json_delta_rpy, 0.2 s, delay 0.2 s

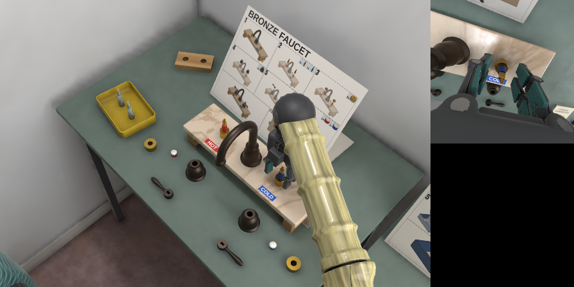R 605 -533 132, 0 0 -100, -50 -87 0, 48. Camera -13 -563 1129, 54 18 -82, 29 -96 -1

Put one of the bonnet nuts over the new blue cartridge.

{"arm": {"position": {"x": -9.6, "y": -3.9, "z": 23.1}, "rotation": {"roll": 0.1, "pitch": -0.1, "yaw": 4.6}}}
